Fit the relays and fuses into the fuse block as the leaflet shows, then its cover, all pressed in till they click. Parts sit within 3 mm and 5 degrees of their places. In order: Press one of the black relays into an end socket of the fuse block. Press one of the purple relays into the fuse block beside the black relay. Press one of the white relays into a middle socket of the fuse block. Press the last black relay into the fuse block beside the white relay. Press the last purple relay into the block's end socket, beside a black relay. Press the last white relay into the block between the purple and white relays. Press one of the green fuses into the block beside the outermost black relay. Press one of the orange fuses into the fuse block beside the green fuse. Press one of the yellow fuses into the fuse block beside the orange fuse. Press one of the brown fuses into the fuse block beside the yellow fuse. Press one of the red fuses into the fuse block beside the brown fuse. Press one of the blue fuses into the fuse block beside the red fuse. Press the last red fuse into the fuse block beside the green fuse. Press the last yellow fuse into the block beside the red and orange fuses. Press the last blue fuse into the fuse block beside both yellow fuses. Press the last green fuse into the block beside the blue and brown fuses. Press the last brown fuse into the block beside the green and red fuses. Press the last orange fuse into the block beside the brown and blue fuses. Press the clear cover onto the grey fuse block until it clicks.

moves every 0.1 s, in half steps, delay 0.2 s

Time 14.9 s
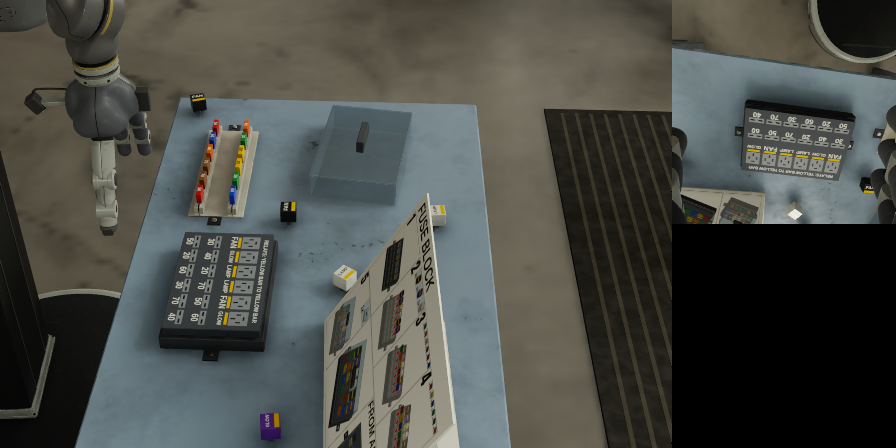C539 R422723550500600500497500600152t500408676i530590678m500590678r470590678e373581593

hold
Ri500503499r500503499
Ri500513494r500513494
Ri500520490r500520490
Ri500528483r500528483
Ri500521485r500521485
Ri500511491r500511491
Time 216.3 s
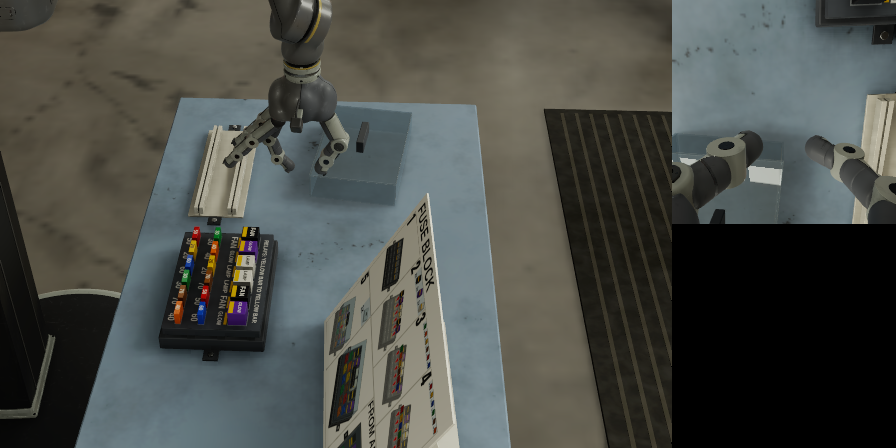C539 R492761616500600500401500515034t500470675i530624657m500528678r470622659e448621670

R558500588500502500500
R558500586
R557502584502502499500
R551504578501504497500
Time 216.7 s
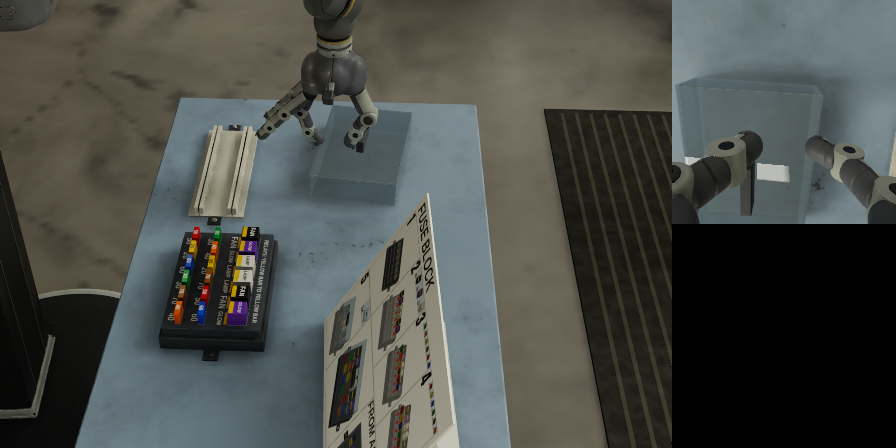C539 R505761635499600500402499518034t500470676i530624657m500528678r470622659e447628682

R533516553
R516526526
R505520506
hold
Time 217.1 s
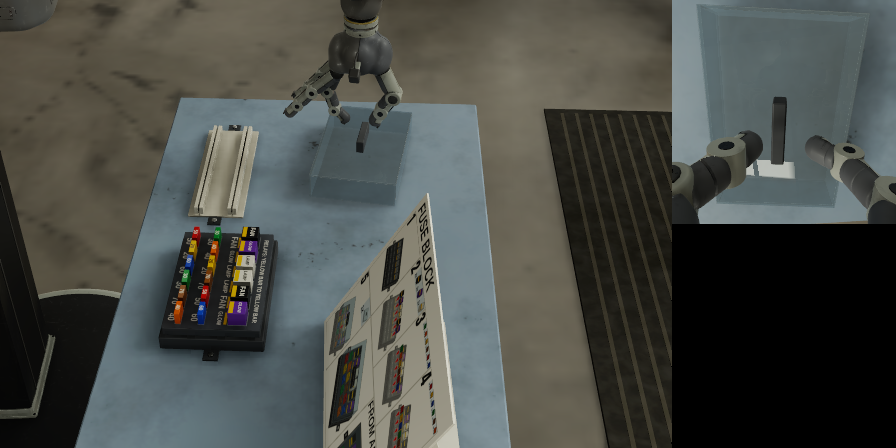C539 R515763650500600499402500520034t500470676i530624657m500528678r470622659e446634687

hold
R500500500500500500500
hold
hold
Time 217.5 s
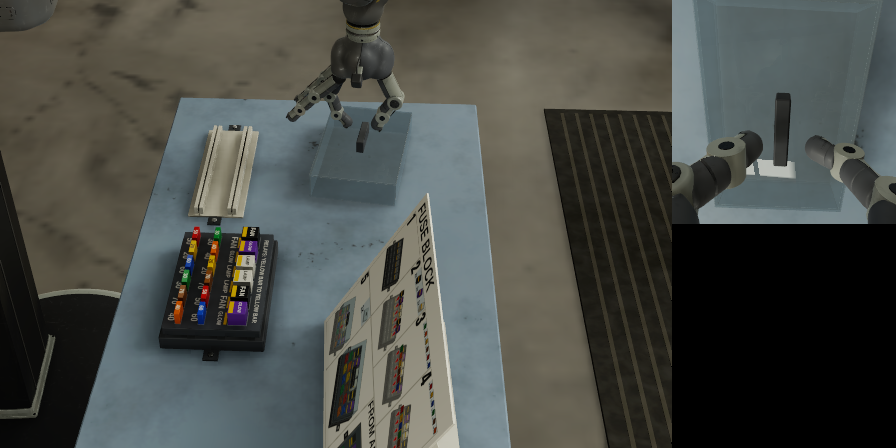C539 R515765650500600500402500520034t500470676i530624657m500528678r470622659e447635687

R501512497
R501526497
R502534499
R502532499
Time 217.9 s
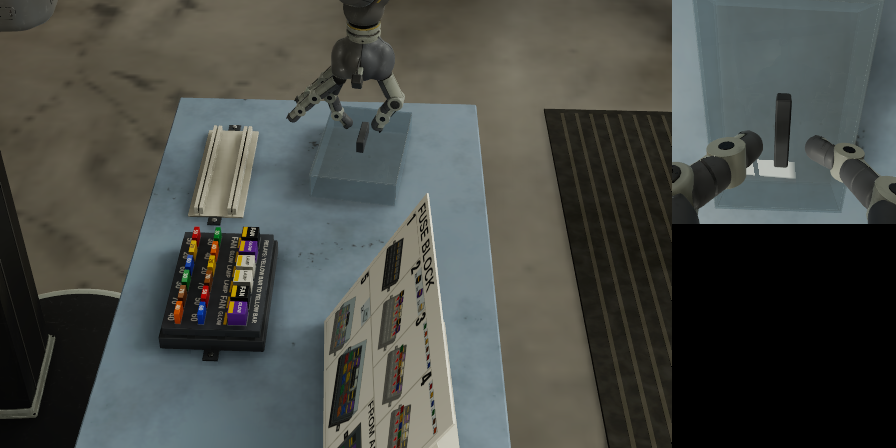C539 R515767650500600500402500520034t500470676i530624657m500528678r470622659e448637687

R500518500
hold
hold
Rt500503500m500497500r500502498
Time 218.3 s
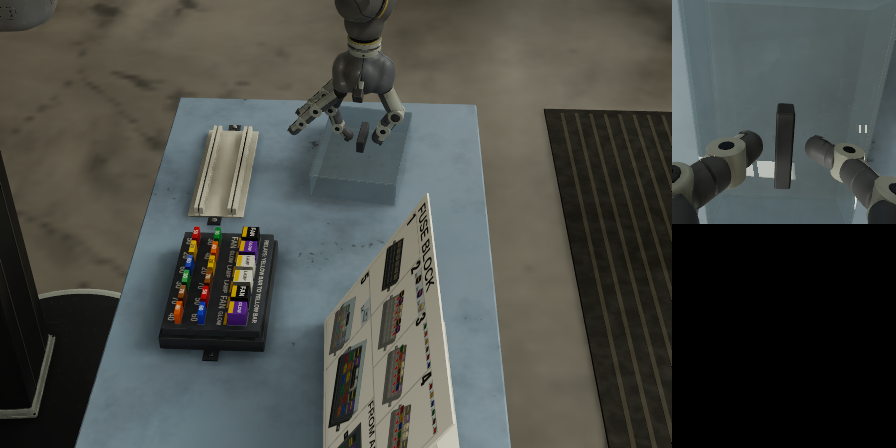C539 R516773650500600500402500520034t500470676i530624657m500528678r470622659e449640686

Rt500504500m500496500
hold
Rt500504500m500496500r500503497
Rt500504500m500496500
Rt500504500m500496500
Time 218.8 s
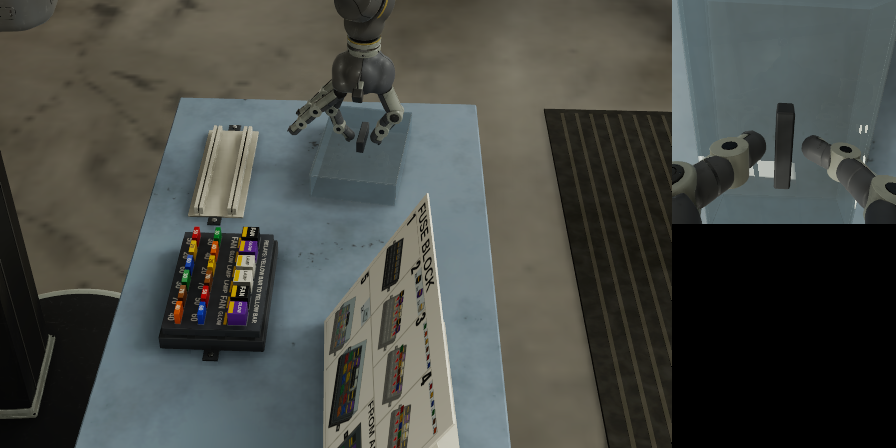C539 R516772650500600500402500520027t500474675i530624657m500524678r470621660e448640686

Rt500504500m500496500
Rt500504500m500496500
Rt500504500m500496500
Rt500504500m500496500
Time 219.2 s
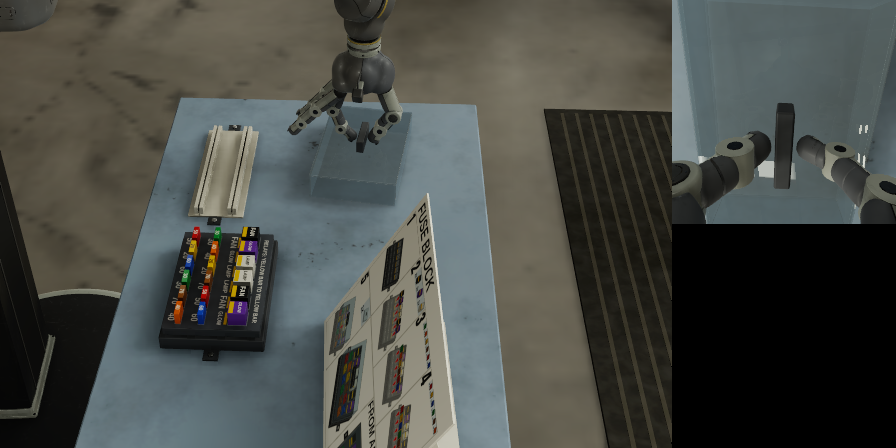C539 R516772650500600500402500520018t500478675i530624657m500520678r470621660e448640686

Rt500504500m500496500
Rt500499500m500496500
Rt500507497i500498502m500489495r500502498
Rt500515493i500493506m500476488r500499501
Rt500523490m500467482r500495504
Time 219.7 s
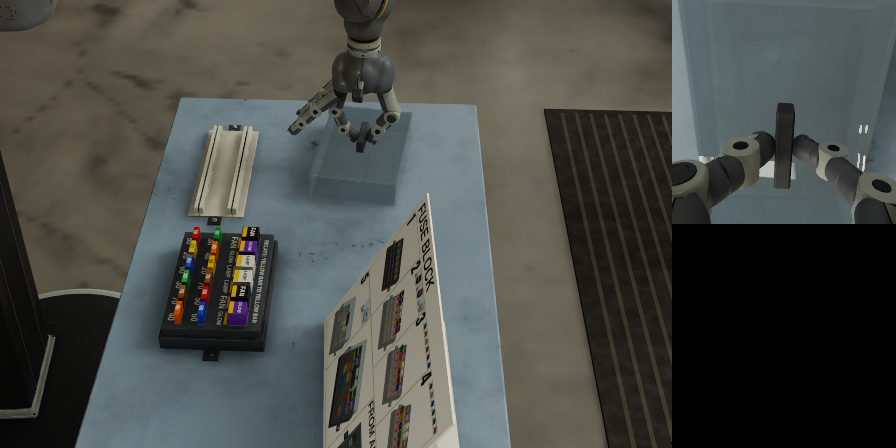C539 R515772650500600500402500520010t500481675i530624657m500515678r470621661e448640686

Rt500522490i500492506m500469483r500493505
Ri500492506m500468483r500492506
Ri500492506r500492505
Ri500492505r500492505
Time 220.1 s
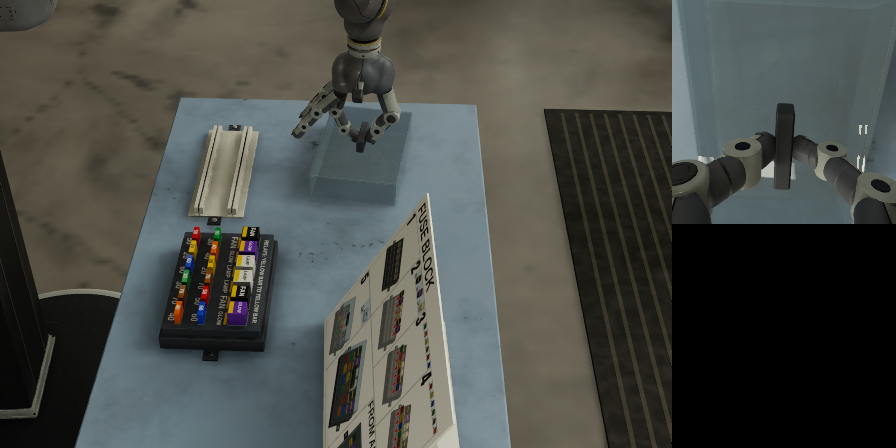C539 R516773650500600500402500520007t500483675i530615665m500514677r470613666e449641686

Ri500492505r500493504
Ri500492505r500492504
Ri500492505r500493504
R500496500i500493504r500493503
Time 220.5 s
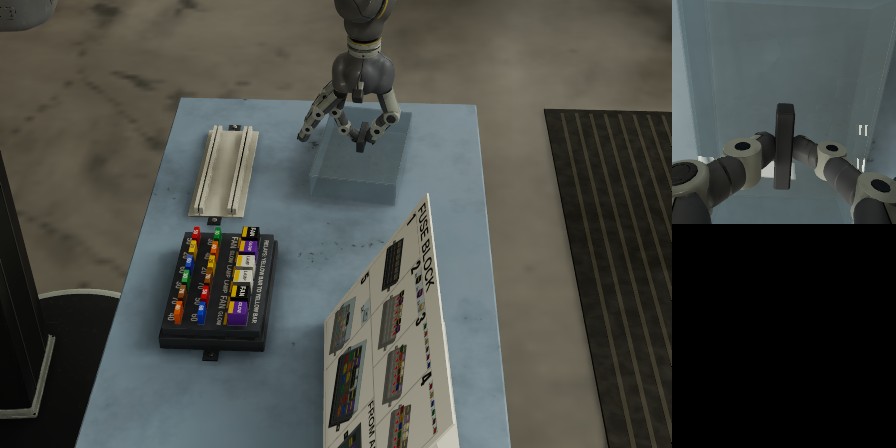C539 R516773650500600500402500520007t500483675i530605671m500514677r470604672e449641686

R500482500i500496502r500494503
R499462498
R497442497
R495428494i500498500r500498500
